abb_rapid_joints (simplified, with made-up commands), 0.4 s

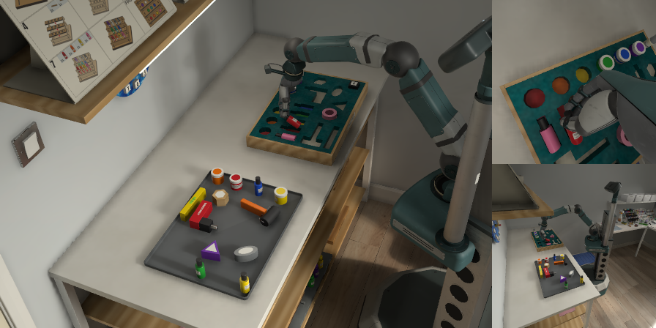R joints -13 33 76 63 52, 626 163 100, -35 41 -84, 69 -49 -53, 9, tips 16 33 124, 22 57 125, 4 56 125. Torso joints 470. Base. Camera -615 1258 1338, 60 -45 -66, -63 -77 -6
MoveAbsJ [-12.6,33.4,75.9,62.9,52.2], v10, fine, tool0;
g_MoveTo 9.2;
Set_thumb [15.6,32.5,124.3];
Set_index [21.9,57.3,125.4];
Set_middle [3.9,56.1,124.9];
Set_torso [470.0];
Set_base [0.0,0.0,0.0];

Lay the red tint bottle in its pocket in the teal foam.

MoveAbsJ [-12.5,33.9,76.6,62.0,52.2], v30, fine, tool0;
g_MoveTo 0.0;
Set_thumb [17.6,40.6,122.3];
Set_index [20.9,51.3,123.4];
Set_middle [3.9,54.5,124.4];
